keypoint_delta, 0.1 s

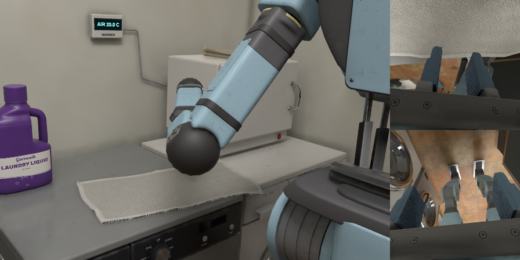R 807 297 1024, 0 100 0, 66 0 -75, 94. L 4 366 1086, 5 98 -18, 95 1 31, 35. Camera 1328, 1 27 96, 100 -5 0

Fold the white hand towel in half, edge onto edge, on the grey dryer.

R500500500 L553500511503500504505501498
